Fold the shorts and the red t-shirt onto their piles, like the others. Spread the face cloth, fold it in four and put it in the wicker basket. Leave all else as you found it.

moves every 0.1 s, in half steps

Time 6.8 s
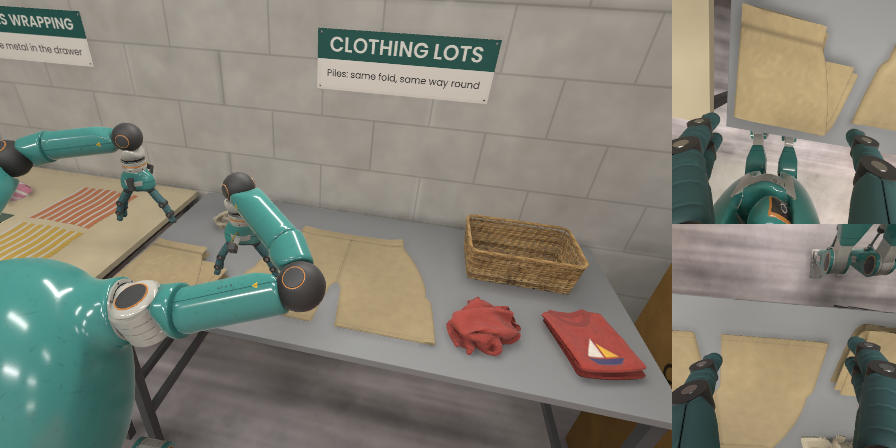C531 R449658452500600501400500508126t500425646i512574647m488574647e489620391 L371646493500600500600500491126t500575645i512426647m488426647e298602485

hold
B501499497
B503495488
B507490476
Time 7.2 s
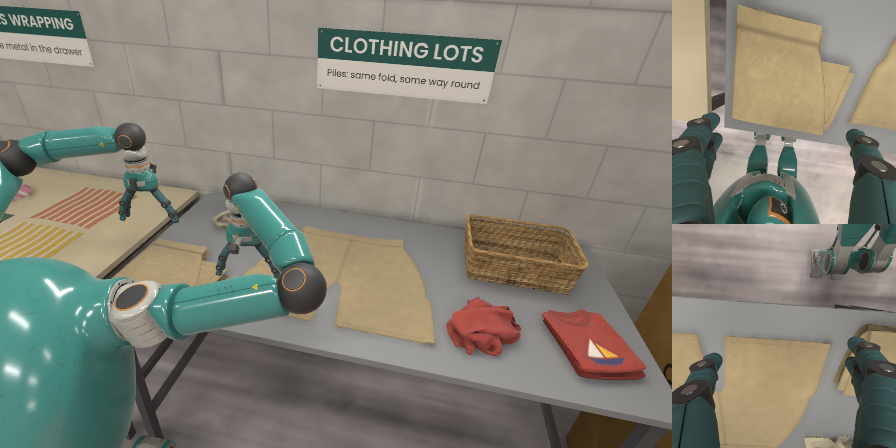C531 R451658450500600501401500511126t500425646i512574647m488574647e490620389 L374646493500600500599500488126t500575645i512426647m488426647e300602486

B510486465
B513482454
B515478445
B517474437
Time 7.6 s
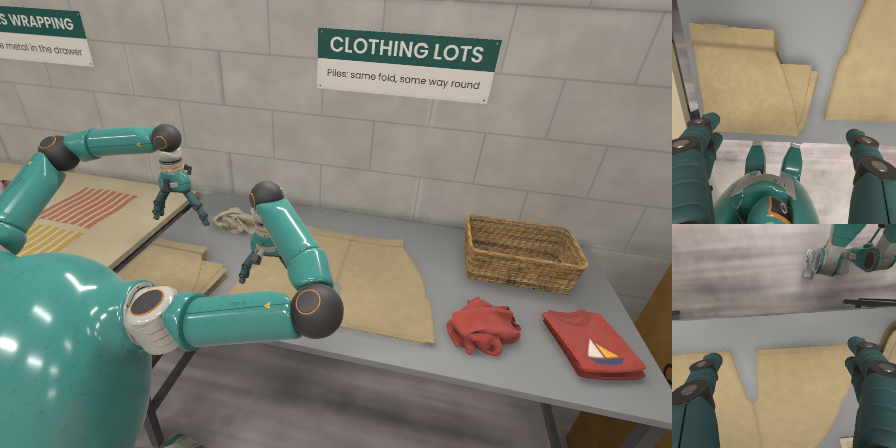C531 R469658439500600501403500525126t500425646i512574647m488574647e497620375 L399646493500600500596500474126t500575645i512426647m488426647e322602497

B519471431
B520470427
B520469424
B520468423
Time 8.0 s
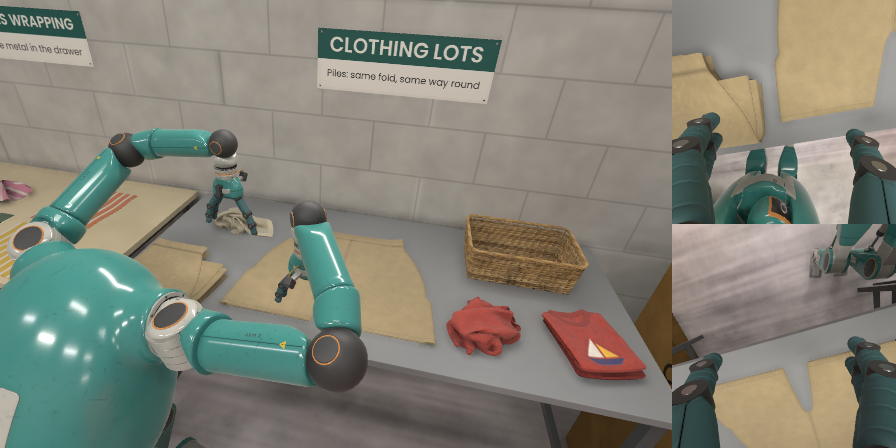C531 R493658418500600501412500547126t500425646i512574647m488574647e505620350 L437646486500600500588500453126t500575645i512426647m488426647e362602507

B520469424
B519470428
B518472433
B516475439
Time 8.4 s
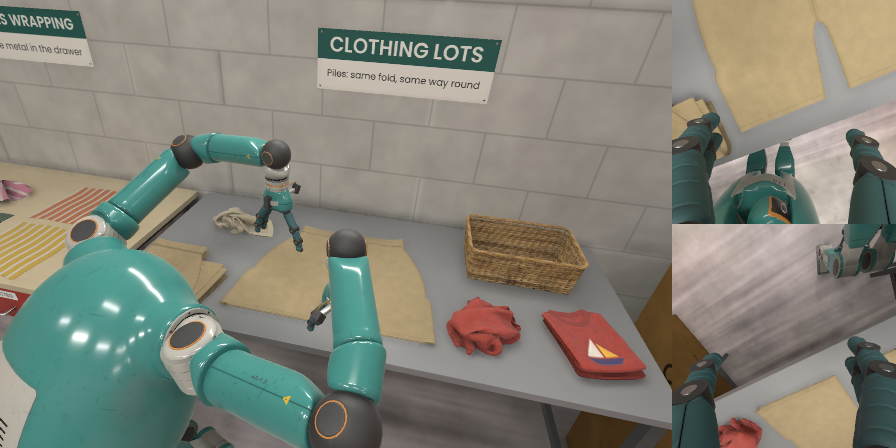C531 R510658393500600501424500565126t500425646i512574647m488574647e508620323 L471646472500600500576500435126t500575645i512426647m488426647e403602508

B514479447
B512483457
B509487467
B506492479
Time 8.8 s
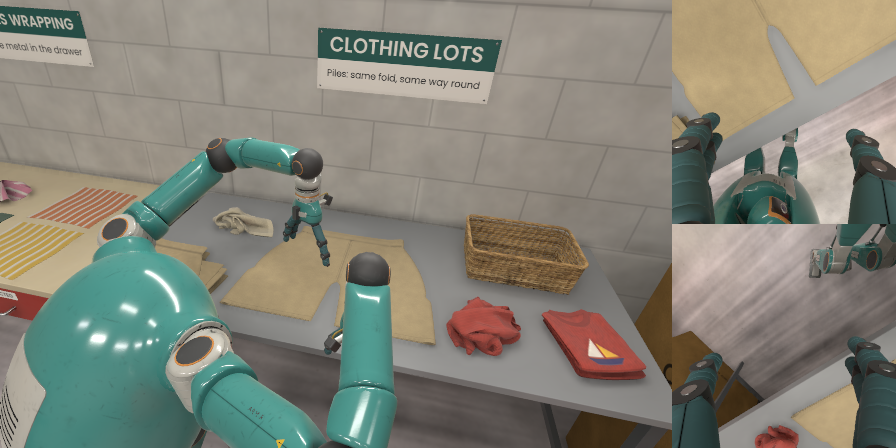C531 R518658377500600501432499574126t500425646i512574647m488574647e506620306 L488646460500600500567500426126t500575645i512426647m488426647e427602504

B503497491
hold
hold
hold
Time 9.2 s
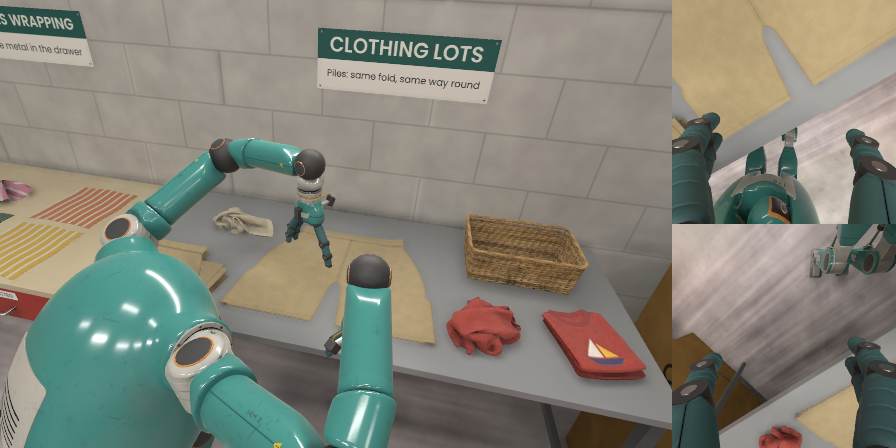C531 R517658376500600501433500574126t500425646i512574647m488574647e506620305 L489646460500600500567500425126t500575645i512426647m488426647e430602503

hold
hold
hold
L499506517500498500500t500497500i500503500m500503500
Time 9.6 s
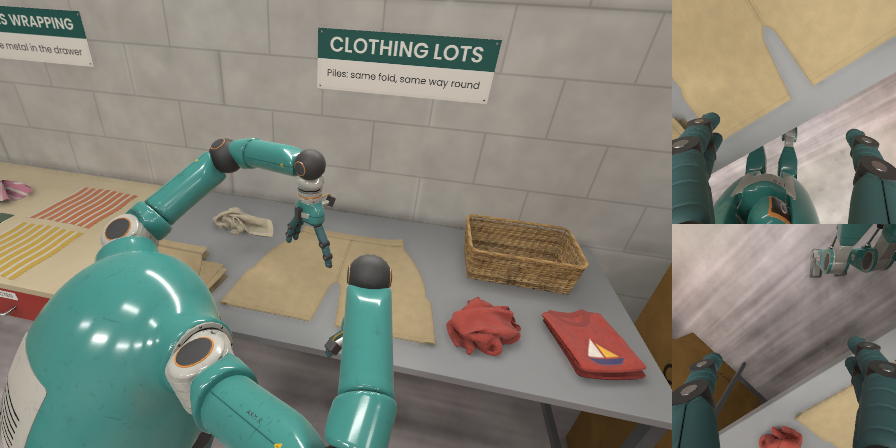C531 R518658376500600501433500574126t500425646i512574647m488574647e506620305 L489646460500600500567500425126t500575645i512426647m488426647e430602503

L498514534503494499500t500489500i500511500m500511500
L495520555503492499500t500488500i500512500m500512500
L493526569503490497500t500489500i500511500m500511500
L494528576503488497500t500492500i500511500m500511500
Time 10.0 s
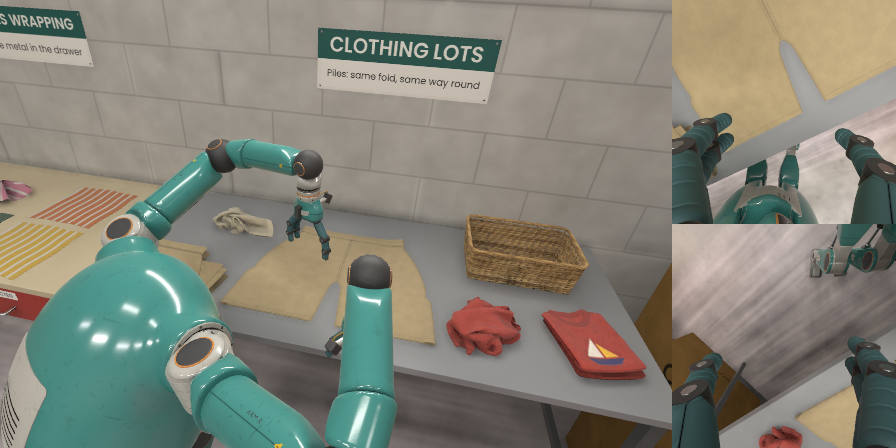C531 R518658376500600501433500574126t500425646i512574647m488574647e506620304 L488651473502600502572500430106t500562646i512439647m488439647e425605510

L494528576503488497500t500494500i500511500m500511500
L494528576503488499500t500495500i500511500m500511500
L494528576504488500500t500494500i500511500m500511500
L494528576505488498500t500493500i500511500m500511500
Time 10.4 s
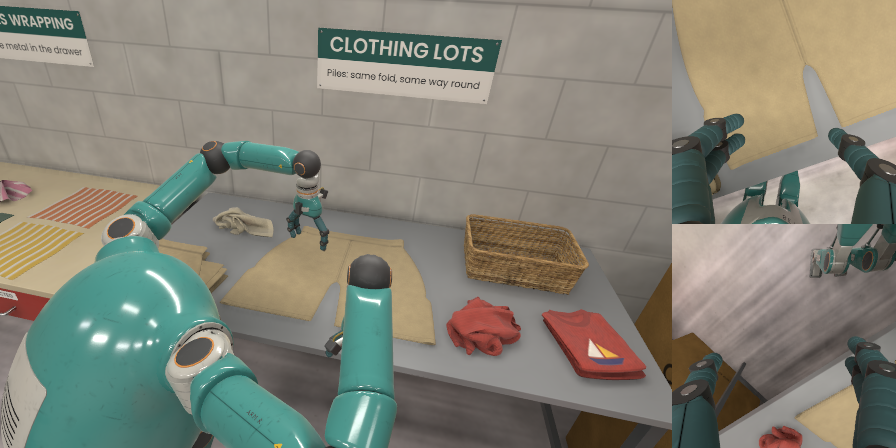C531 R518658376500600501433500574126t500425646i512574647m488574647e506620304 L487657490502600505578501437086t500555646i512452647m488452647e419609517

L493528574503488497500t500492500i500511500m500511500
L495528574503490497500t500492500i500510500m500510500
L494528576505490498500t500491500i500505500m500505500e474512519
L494528576505488498500t500491500i500504500m500504500e475510517
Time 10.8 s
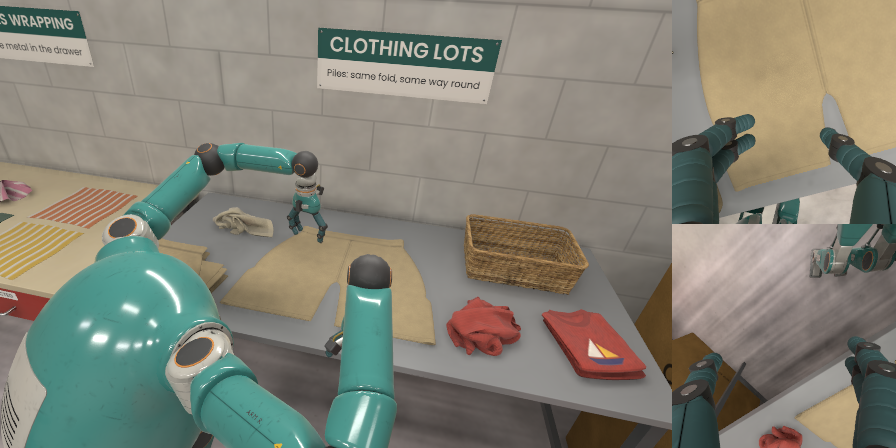C531 R518658376500600501433500574126t500425646i512574647m488574647e506620304 L485664506504600508583501444066t500546646i512462647m488462647e413613522

L495528574503488497500t500491500e477514516
L495528574503488497500t500500499i500503499m500503499
L492528575505488498500t500492499i500510499m500510499
L493526574505488498500t500498500i500501500m500501500
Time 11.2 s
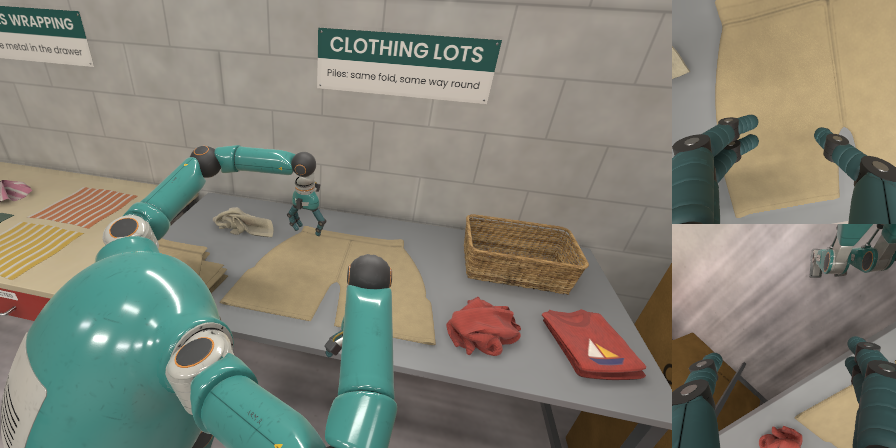C531 R518658376500600501433500574126t500425646i512574647m488574647e506620305 L484670523504599511588501452054t500539645i512467646m488467646e408617525

L495528574503488497500t500490499i500506500m500506500
L495530574503490497500t500499500i500496500m500496500
L494528576505490498500
L494528576505488498500
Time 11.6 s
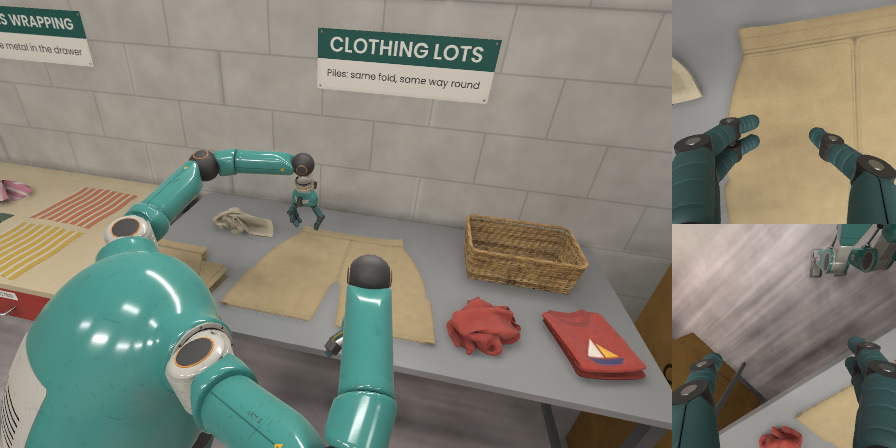C531 R518658376500600501433500574126t500425646i512574647m488574647e506620305 L483676540505599514592501460053t500536645i512466646m488466646e405621528

L495528574503488497500
L493528574503488497500
L495528574505488498500
L494528576505488498500
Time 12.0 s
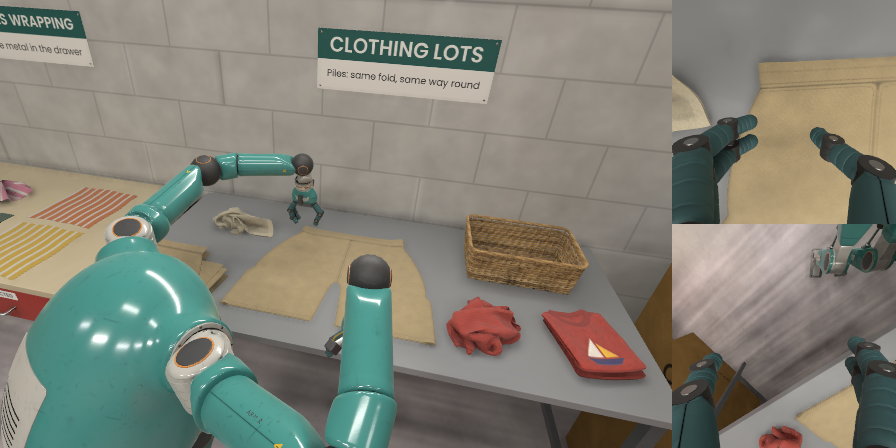C531 R518658376500600501433500574126t500425646i512574647m488574647e506620305 L482682556505598517595501468055t500536645i512465646m488465646e406625529

L495526574505490498500
L495524564503490497500
L496520553503492499500
L496516542503494499500
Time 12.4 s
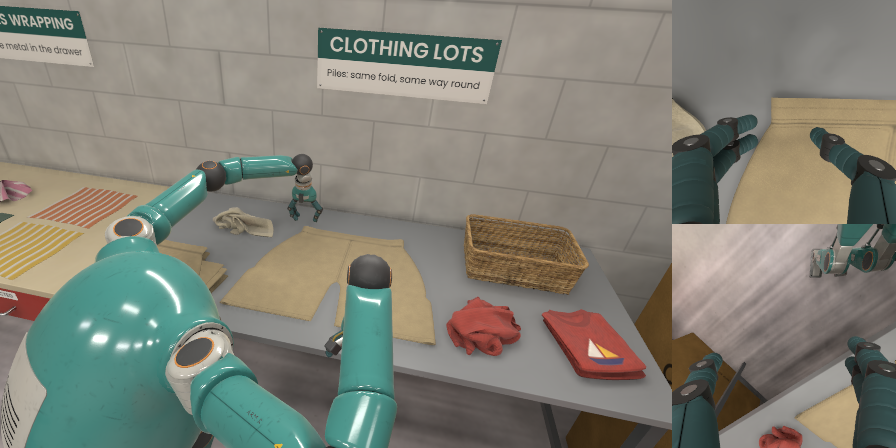C531 R518658376500600501433500574126t500425646i512574647m488574647e506620305 L480687570505598519597500475055t500536645i512465646m488465646e409630528

L497510530503496499500
L498504514
hold
hold
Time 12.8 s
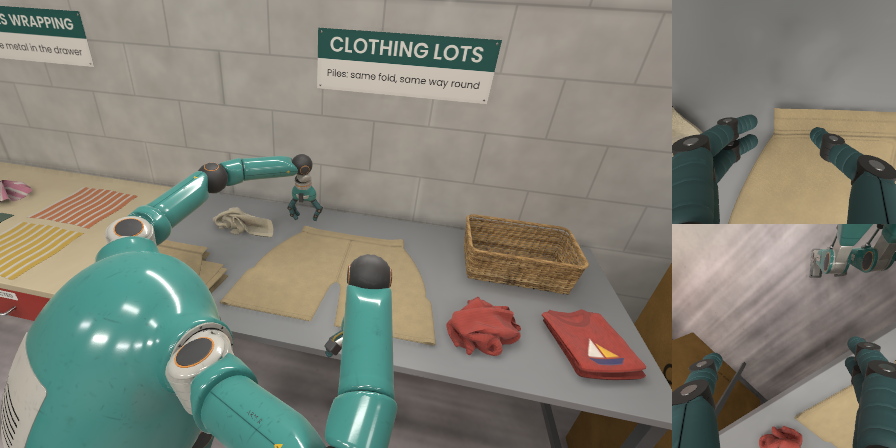C531 R518658376500600501433500574126t500425646i512574647m488574647e506620305 L480688573505598520597500476055t500536645i512465646m488465646e410631528

L500500500
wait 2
R501500498502498501500
R503500497
R503502497503498499500
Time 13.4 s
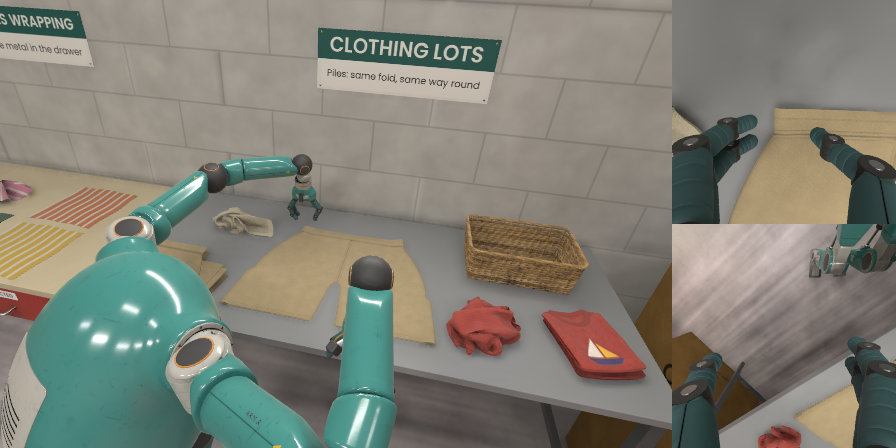C531 R518658376500600502432499573126t500425646i512574647m488574647e505620304 L480688573505598520597500476055t500536645i512465646m488465646e410631528

R503502497504496500500e498510495
R504502495504494502500e499514493
R506502496504494502500e497512492
R506504496506494501500e495514491
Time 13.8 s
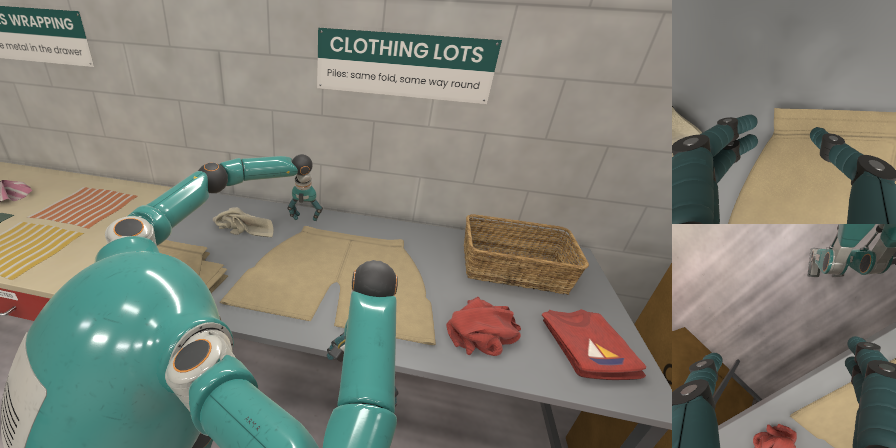C531 R519659375499600505429496570126t500425646i512574647m488574647e505622303 L480688573505598520597500476055t500536645i512465646m488465646e410631528

R507504494508492502500
R509504495508492502500e494518489
R508506497508490502500e498526490
R508506497508488502500
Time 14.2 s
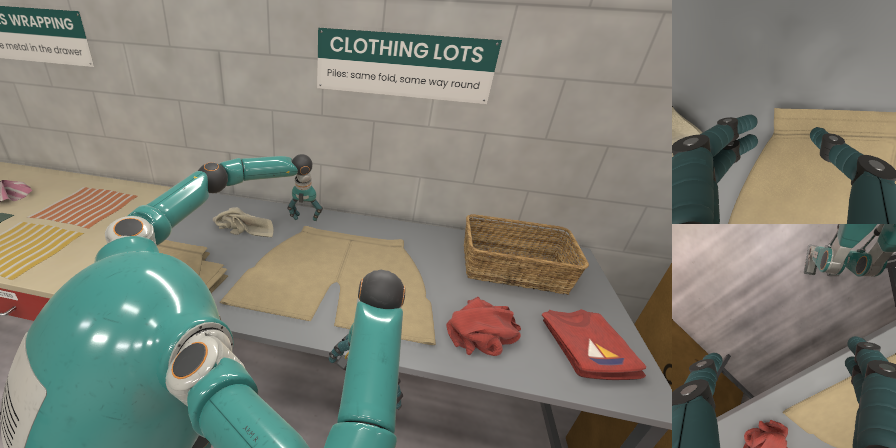C531 R521660374497599511424491564126t500425646i512574647m488574647e503627300 L480688573505598520597500476055t500536645i512465646m488465646e410631528

R508508497510488502500e496526489
R509510500513488501500e498534490
R508512502514486502500e498538490
R509514504514484502500e499536493
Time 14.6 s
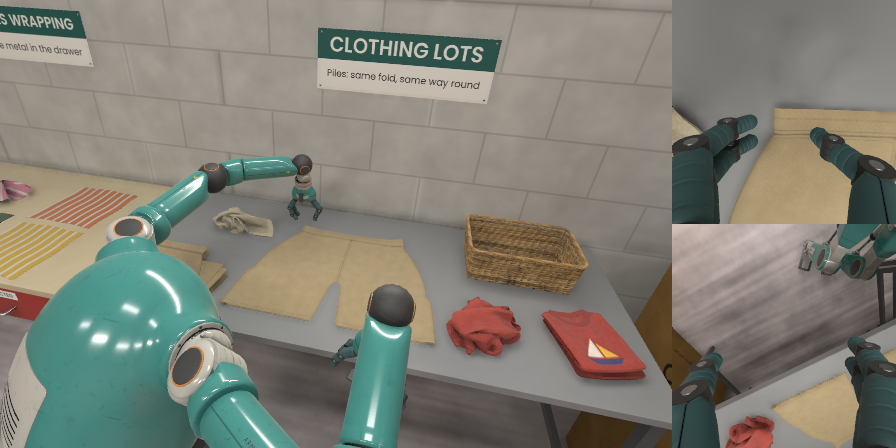C531 R523662374494598520418484555126t500425646i512574647m488574647e503633298 L480688573505598520597500476055t500536645i512465646m488465646e410631528

R508514506514482502500e503540497
R509518509516482503500e503546497
R509518513517480501500e503548497
R507520519519478502500e509550504
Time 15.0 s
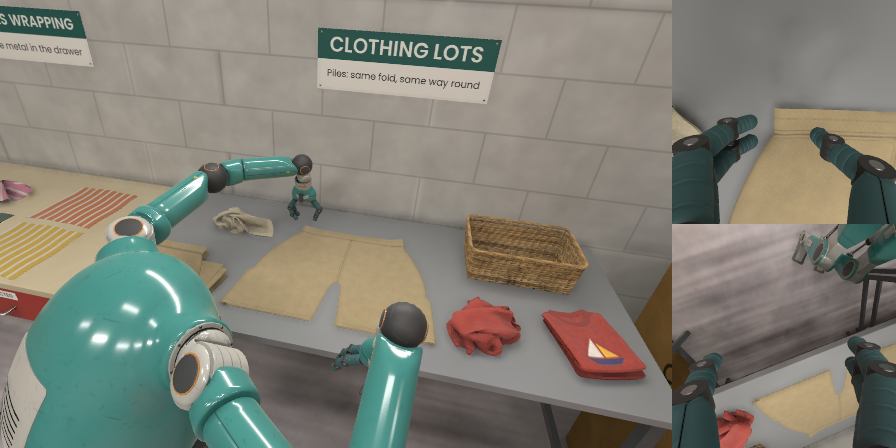C531 R524666377489594531411476540126t500425646i512574647m488574647e503643297 L480688573505598520597500476055t500536645i512465646m488465646e410631528

R504520524522476501500e511554509 Le498502499
R505520528522474501500e512556512
R502520534522472501500e516554518
R501522540522470499500e520556524 Le502496496
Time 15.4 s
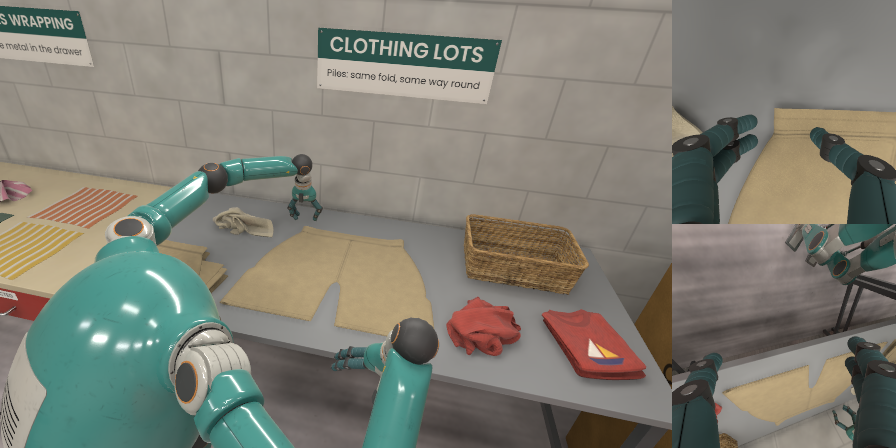C531 R525670384480588543406471516126t500425646i512574647m488574647e506655300 L480688573505598520597500476055t500536645i512465646m488465646e410631528

R499520546525468498500e521558531
R496516553525466498500e525554538
R490514559525464498500e529548546
R488512565526462496500e530548551
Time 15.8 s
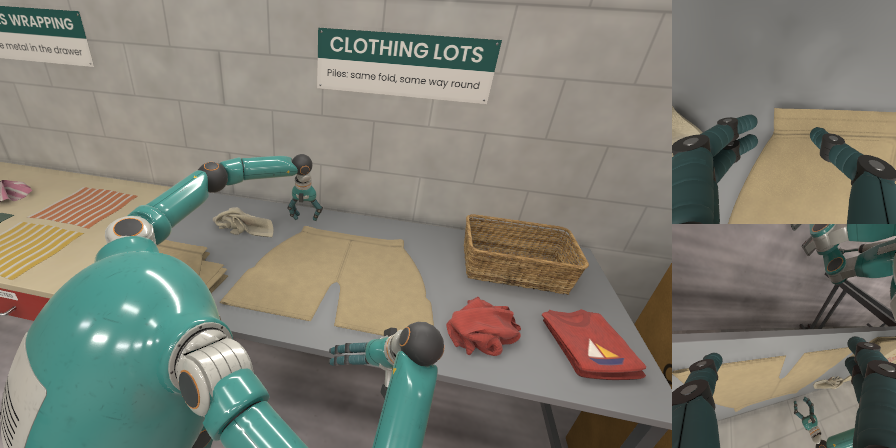C531 R523674397468579552405472485126t500425646i512574647m488574647e512666309 L480688573505598520597500476055t500536645i512465646m488465646e410630528

R484510569527460495500e531548558
R479506574527458493500e534542566
R473502578527456493500e534536570
R468496580527456490500e534528575
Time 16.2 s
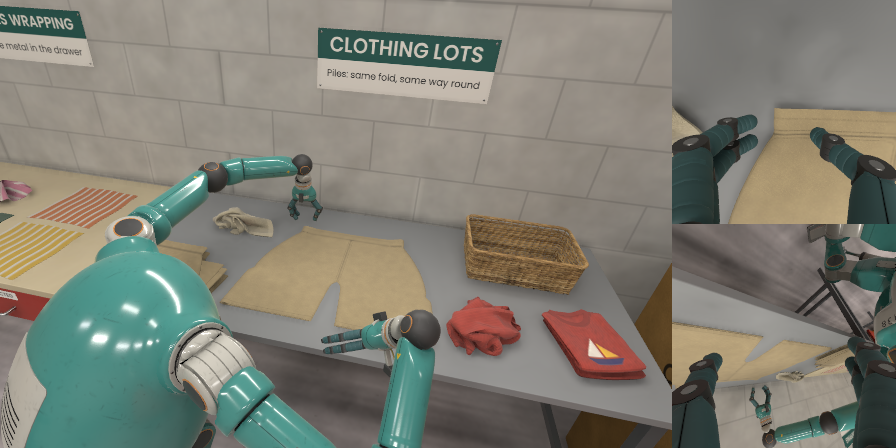C531 R519675411456572554413482454126t500425646i512574647m488574647e519675323 L480688573505598520597500476055t500536645i512465646m488465646e410630528

R463492582527456488500e534520579
R458490582526454487500
R452486581526454487500
R446482579526452486500e527500589
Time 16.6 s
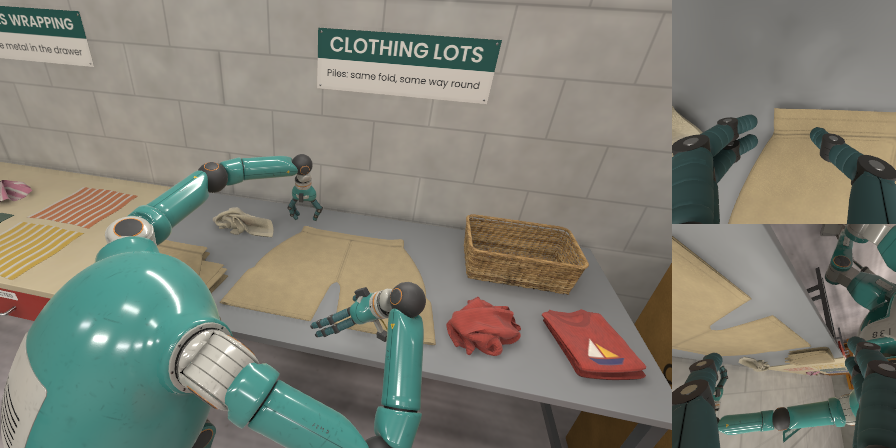C531 R508672431442566549438504422126t500425646i512574647m488574647e527679342 L480688573505598520597500476055t500536645i512465646m488465646e410631528

R440480574525452483500e525490589
R437480570524452482500e523482590
R435480565522452481500e520476591
R431480559522452481500e517468589
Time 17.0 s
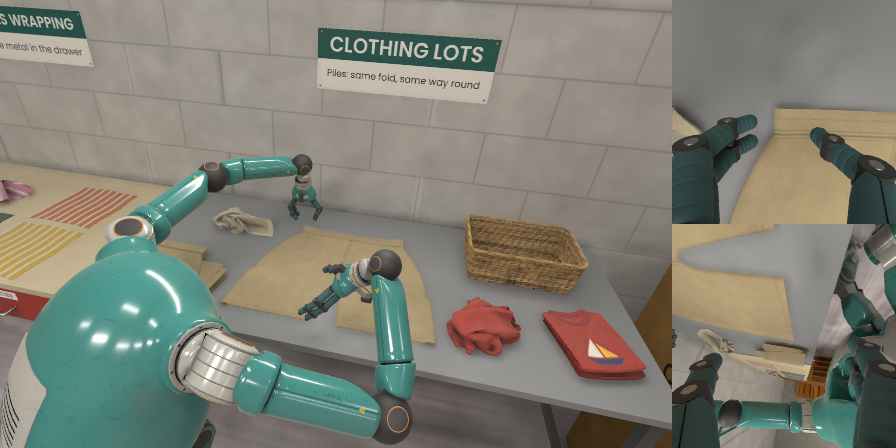C531 R493667446436567537473525407126t500425646i512574647m488574647e532675362 L480688573505598520597500476055t500536645i512465646m488465646e410630528

R429482554521454479500e511462586
R429482549519454478500e507454585
R432486544517454477500e505448581
R435490536515456476500e501446575
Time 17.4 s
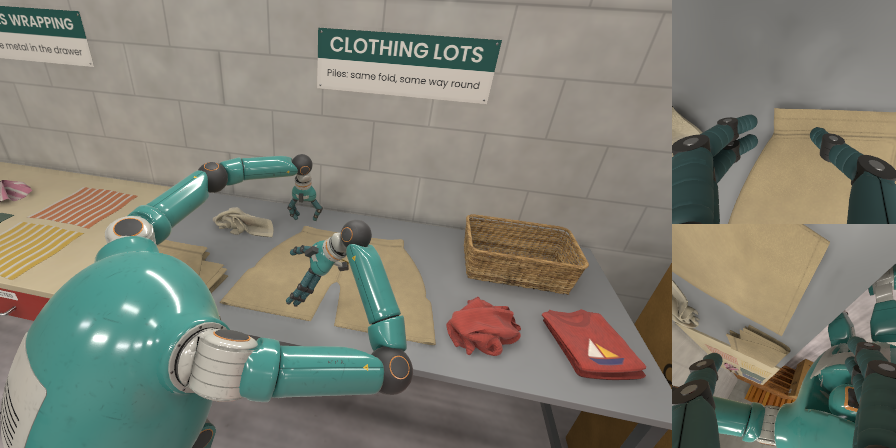C531 R478664456437574523512539409126t500425646i512574647m488574647e534665381 L480688573505598520597500476055t500536645i512465646m488465646e410630528

R438490531515458476500e496442571
R440492525513458475500e492440567
R444498521512460475500e487438562
R450500519511462476500e483438556
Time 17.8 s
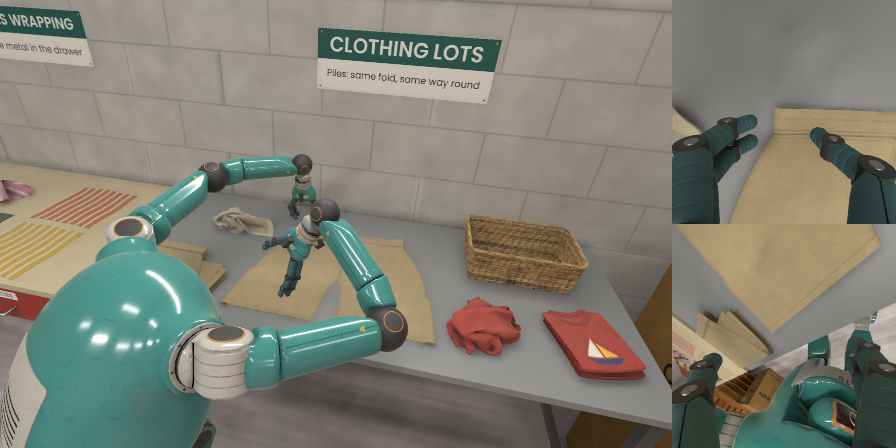C531 R465663461447584512547541422126t500425646i512574647m488574647e532651397 L480688573505598520597500476055t500536645i512465646m488465646e410630528

R456502515509464476500e481438551
R461504513509466476500e479438545
R465506510507468475500e476436542
R472506509506470477500e474440539
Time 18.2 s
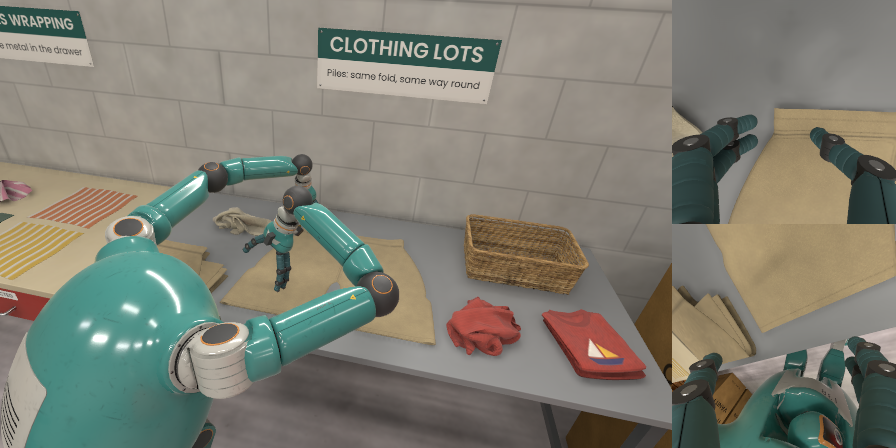C531 R457665464462592505573533440126t500425646i512574647m488574647e527638407 L480688573505598520597500476055t500536645i512465646m488465646e410630528

R477508507506470478500e475444530
R482508505504474477500e474448528
R487506505504476477500e473448525
R491506505503478479500e474450519
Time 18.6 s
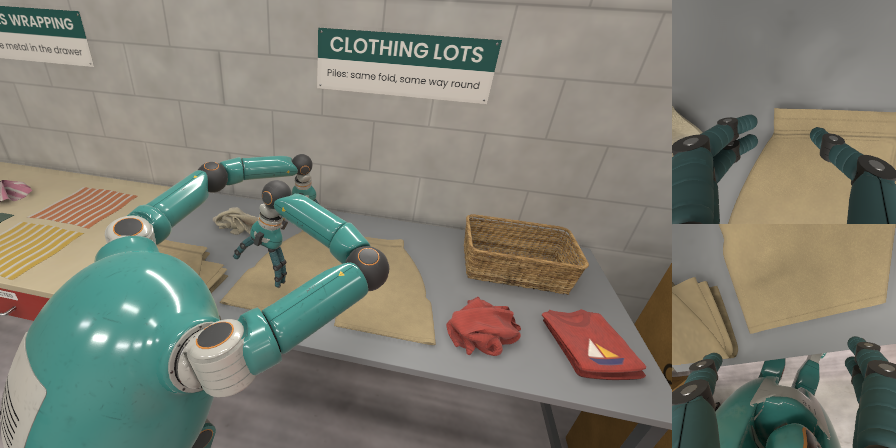C531 R454666465477597501588521457126t500425646i512574647m488574647e522626414 L480688573505598520597500476055t500536645i512465646m488465646e410630528

R493506506502482481500e475456517
R498506505501484483500e475462515
R498504504501484483500e477462512
R499504502500486485500e481470509
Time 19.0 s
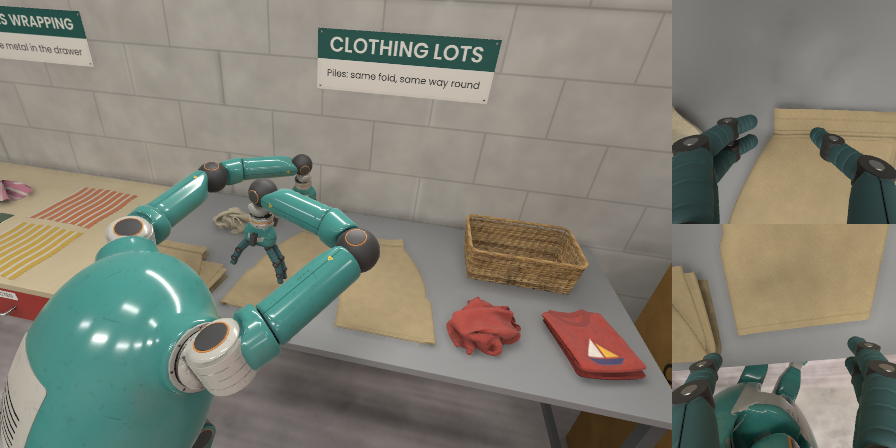C531 R453668466490600500595509469126t500425646i512574647m488574647e516617417 L480688573505598520597500476055t500536645i512465646m488465646e410630528

R501502503501488487500e481472507
R503502503501490489500
R503502503500492491500e487482505
R502502501501494494500
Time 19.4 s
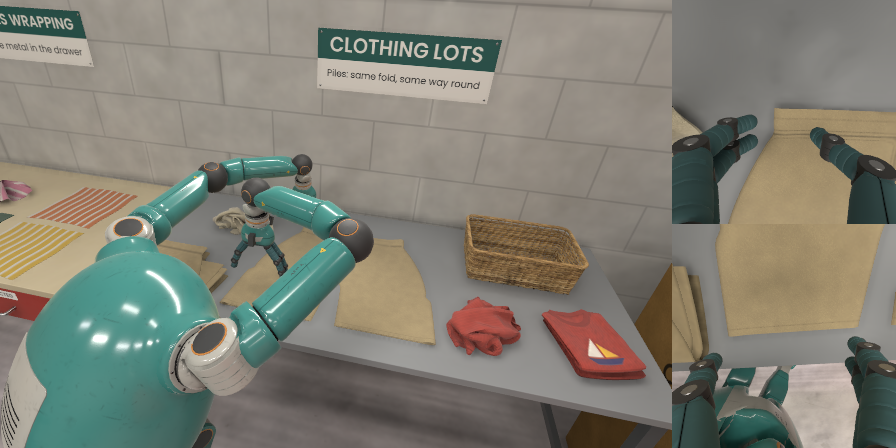C531 R454668467498600500597502475126t500425646i512574647m488574647e513612418 L480688573505598520597500476055t500536645i512465646m488465646e410631528

R502500501501496494500
Re496490500
hold
hold
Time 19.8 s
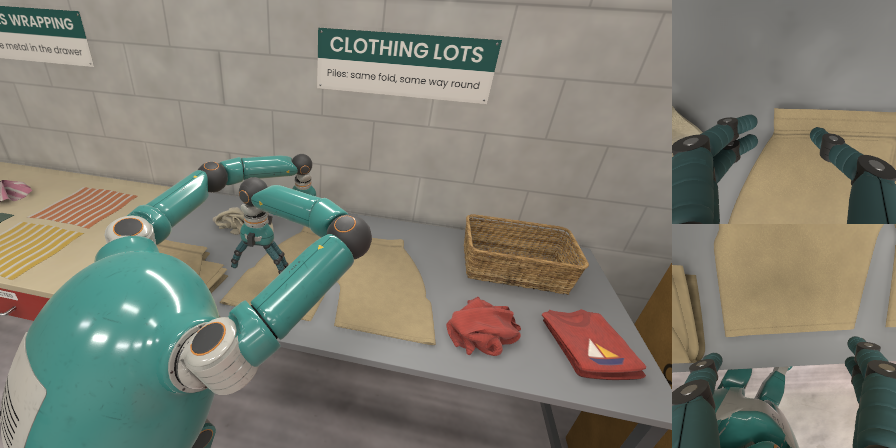C531 R454668467500600500597500477126t500425646i512574647m488574647e511610419 L480688573505598520597500476055t500536645i512465646m488465646e410630528

hold
hold
R489508504t500502500i500498500m500498500
R476520509t500511500i500489500m500489500
